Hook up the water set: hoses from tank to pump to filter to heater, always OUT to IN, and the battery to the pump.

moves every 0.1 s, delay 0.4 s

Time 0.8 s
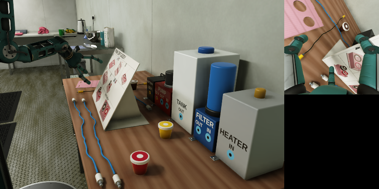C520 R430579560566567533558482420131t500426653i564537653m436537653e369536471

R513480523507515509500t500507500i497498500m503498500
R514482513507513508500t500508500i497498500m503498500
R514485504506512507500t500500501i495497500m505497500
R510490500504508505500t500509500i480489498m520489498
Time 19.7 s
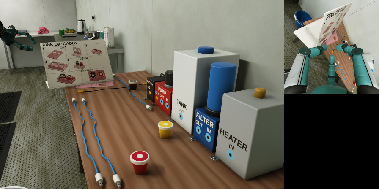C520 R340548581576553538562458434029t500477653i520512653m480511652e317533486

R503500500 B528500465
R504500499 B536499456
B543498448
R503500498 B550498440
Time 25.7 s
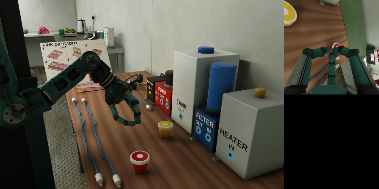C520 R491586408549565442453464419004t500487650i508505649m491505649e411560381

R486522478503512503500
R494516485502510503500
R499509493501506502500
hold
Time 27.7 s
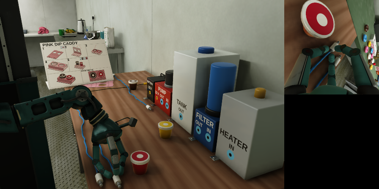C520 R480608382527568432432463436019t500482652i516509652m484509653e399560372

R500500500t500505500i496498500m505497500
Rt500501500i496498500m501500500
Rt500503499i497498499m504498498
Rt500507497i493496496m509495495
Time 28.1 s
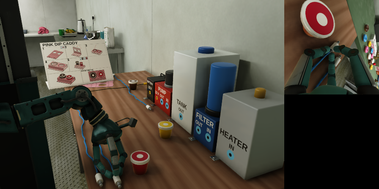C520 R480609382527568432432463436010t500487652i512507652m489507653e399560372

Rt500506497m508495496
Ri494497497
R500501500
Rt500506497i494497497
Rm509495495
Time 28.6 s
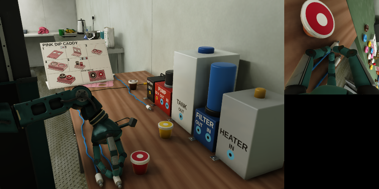C520 R480608382527568432432463436008t500488653i511506653m490506653e399560372

Rt500507497i493496496
hold
R500498500
R500495500
R500490500i495497498m508495496
R500487500t500505498i497498499m507496497
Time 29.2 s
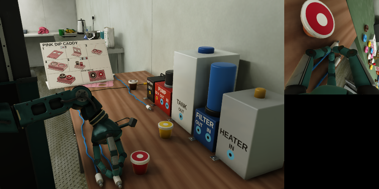C520 R480608382528568432432463436007t500488653i511506652m490506653e399560372

R500485500
R500486500m507496496
R500491500
hold
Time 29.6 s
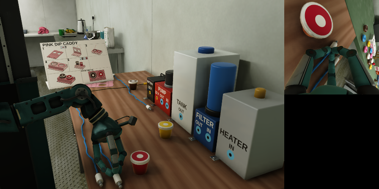C520 R480605382527568432432463436004t500489653i507504650m490506653e399560372

hold
hold
R504482498500495499500
R509465496499489497500
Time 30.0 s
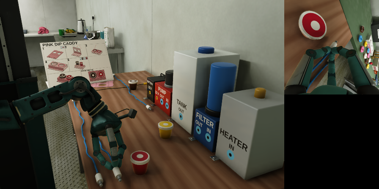C520 R480601382527568432432463436004t500488653i507504651m490506653e399560372

R512458496497485496500
R514459499496483495500
R517462503496482494500
R519466505496482493500t500506497i497498499m508495496
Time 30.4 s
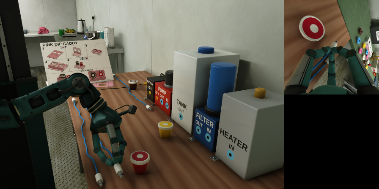C520 R482594381534567434437465431004t500488653i507504651m490506653e397559371

R521471507497482494500t500507497i497498498m509495495
R522475510499482494500t500506497i497498499m508495496
R524480513500481495500i498499499m507496496
R526485516500481496500
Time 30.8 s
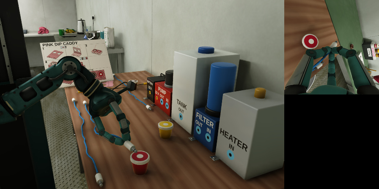C520 R490577382556560443454465419004t500488653i507504651m490506653e395559371

R527491518501481497500
R528496520502481497500t500505498
R529501522502481498500
R529505523503481499500
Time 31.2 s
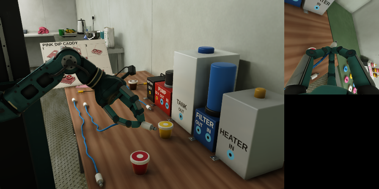C520 R501568388573555460475467409004t500489653i507504651m490506653e399560375

R529511524503481500500
R529516526503481501500
R528521527503481503500
R527526526503481504500t500506497i497498499m509495496
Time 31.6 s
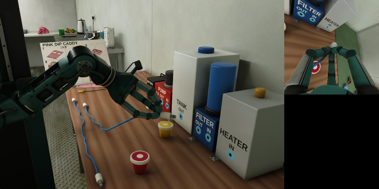C520 R513568398583554484501470404004t500488653i507504651m490506653e408560378

R525530526503481504500t500507497i497498498m509495495
R523533525503481505500i496498498m510494495
R520534522502483505500
R516534518501485505500
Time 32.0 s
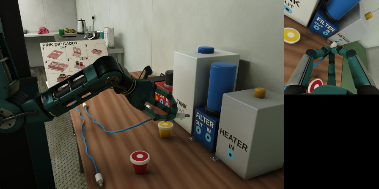C520 R526577410582557510528475407004t500488653i507504651m490506653e421560380

R510530514501488504500
R505523509501491502500
R502513505501495501500
hold
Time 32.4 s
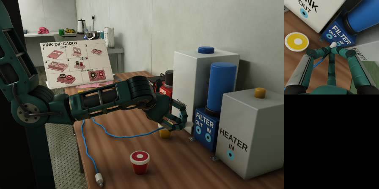C520 R535592420573561531552481417002t500489653i505503650m490506654e436556381

hold
hold
R501503500
R502505501
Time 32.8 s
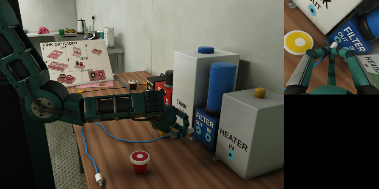C520 R536598423568562538559483421002t500489653i505503650m490506654e441554381

R503504501
R504502501
R505500502
R505500502
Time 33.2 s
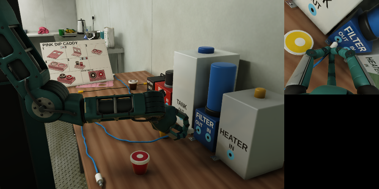C520 R536599423569562538559483421002t500489653i505503650m490506654e442554382

R505500502500499500500
R506499502
R507499502
R509499503
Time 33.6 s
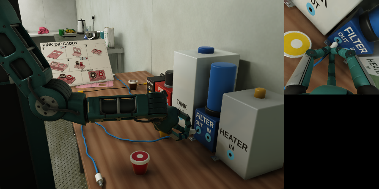C520 R538600424568562538559483421002t500489653i505503650m490506654e444553382

R512498504
R514497505
R515495504
R517495505
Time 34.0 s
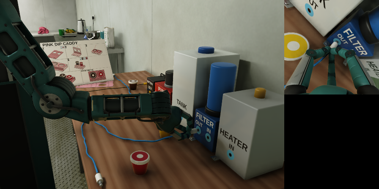C520 R540599425568562539560483422002t500489653i504502650m490506654e447551382

hold
R513497504
R503500501
R496501498
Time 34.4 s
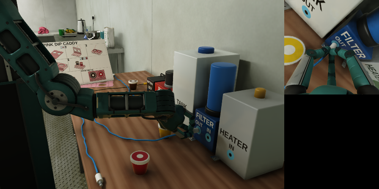C520 R542599426567564539561484422000t500489653i501501647m490506654e451549383

R495502498
R496502499i501501501m508495495
Rm507496496
Rt500503499i504502503m501499499
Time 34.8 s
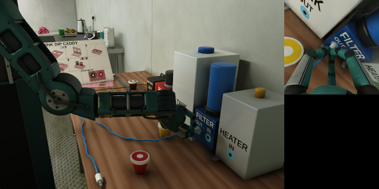C520 R543599426568562539560483422000t500489653i503502648m491505654e449550383

Rt500498500i507504504m497502500
Rt500492500i511507503m492505499
R500501500t500490499i510506501m491505499
Rt500492500
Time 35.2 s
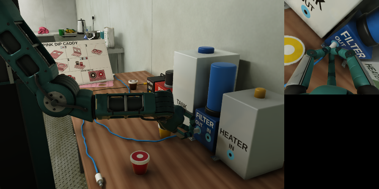C520 R542599425568562539560483422000t500490653i504502649m492505653e448551383

R501499500t500497500i503502500m497502500
hold
hold
R499499500
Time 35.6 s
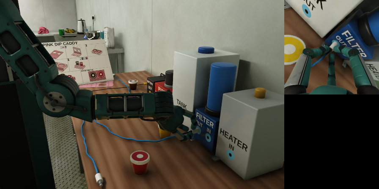C520 R542599425568562539560483422020t500481652i515509652m484509652e448551383

R498499499
R496497498
R494494498m501500500
R493488497
R492482497500499500500t500501500
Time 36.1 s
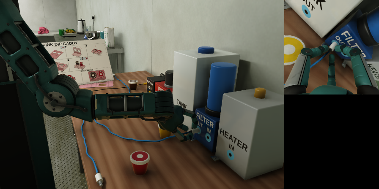C520 R542599425568562539560483422022t500481653i516509652m483510652e448551383

R486482499499493499500t500504499i496498499m503498499
R479484503497486498500t500501500i500500501m501500500
R472488510497483497500
R466493516497483497500i501501501
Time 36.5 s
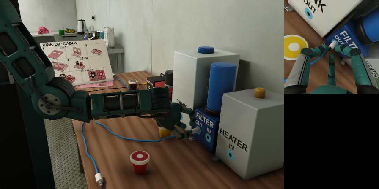C520 R539594424568562539560483422021t500481653i516509652m484509652e445552382

R461497522497483498500
R459500526497484498500
R459502528497485498500
R459503529497486498500
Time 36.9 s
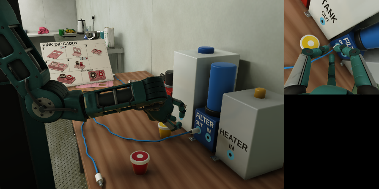C520 R527589428560562551575477438019t500482652i516509653m485509652e440554382

R460503529498486498500
R460504528498486498500
R460505529498486498500
R461505529498485498500
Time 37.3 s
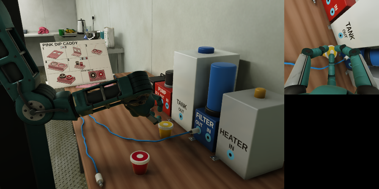C520 R509589440550563560586472458019t500482652i516509653m485509652e432557384

R463504527497485498500
R466503524497486498500
R472502519498488498500
R480501513499490499500
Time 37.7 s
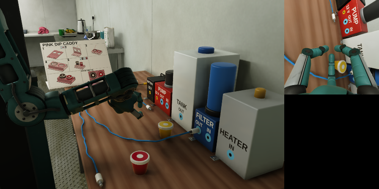C520 R491591453538563567592468478019t500482653i516509653m485509652e425559385

R489500507499494500500
hold
hold
hold
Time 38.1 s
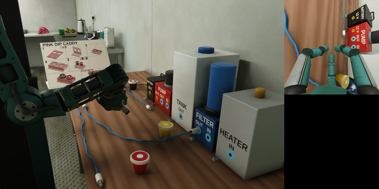C520 R479592462528565571593465496019t500482653i516509653m485509652e423559387

B500500505
B500500519
R500500501 B500500536
B500500544
B500500538
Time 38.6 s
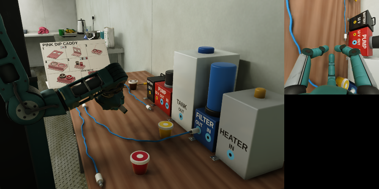C520 R478592462526565571594465498019t500482653i516509653m485509652e423559388

B500500522
hold
hold
R491497506500495500500 B500500500
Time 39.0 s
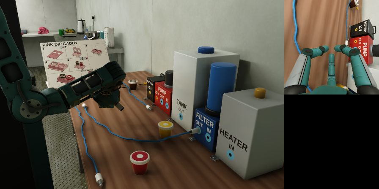C520 R471592470519565573593465507019t500482653i516509653m485509652e424559390

R481494513500489500500
R472492520500485499500
R466491524500484499500
R463495525499483499500
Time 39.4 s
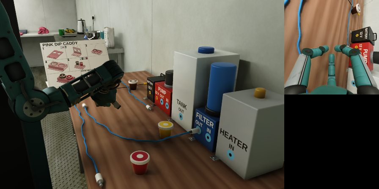C520 R468592472517565574593465510019t500482653i516509653m485509652e425559391

R463502524499482499500
R464511523499482500500
R468518521499483500500
R474522518499484499500
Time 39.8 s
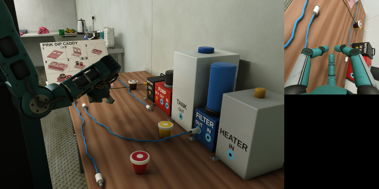C520 R455589482501565576588464530019t500482653i516509653m485509652e426557397

R480523514499485499500
R487519511499487499500
R493513508499490499500
R497507505
